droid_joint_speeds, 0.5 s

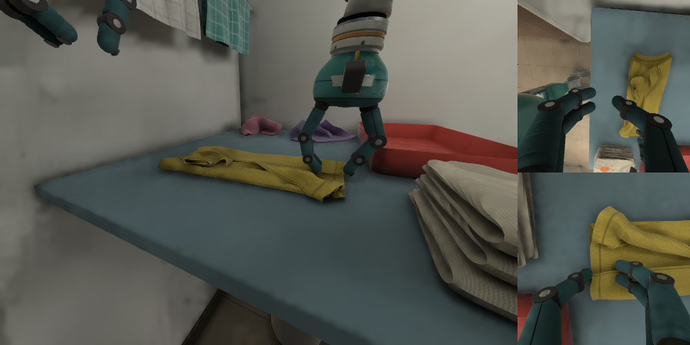R joints 100 37 -67 94 87 -94 -10, 477 -10 29, 0 1 -100, 4 100 1, 32, tips 0 -25 146, 12 24 146, -12 24 146. L joints 164 -21 122 130 -120 -86 105, 340 253 186, 0 0 -100, 99 -11 0, 23, tips 0 21 146, 12 -19 147, -12 -19 147. Torso joints 432. Base. Head 17 23. Camera 191 27 124, 88 27 -39, 29 -96 0

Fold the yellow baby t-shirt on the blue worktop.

[-0.04, 0.01, -0.01, 0.02, -0.03, 0.05, 0.02, 0.75, 0.000, 0.000, 0.000, 0.000, 0.000, 0.000, 0.000, 0.000, 0.000, -0.02, -0.04, -0.13, 0.06, -0.04, -0.08, -0.09, 0.82, 0.000, 0.000, 0.000, 0.000, 0.000, 0.000, 0.000, 0.000, 0.000, -0.002, 0.000, 0.000, 0.000, 0.00, 0.00]
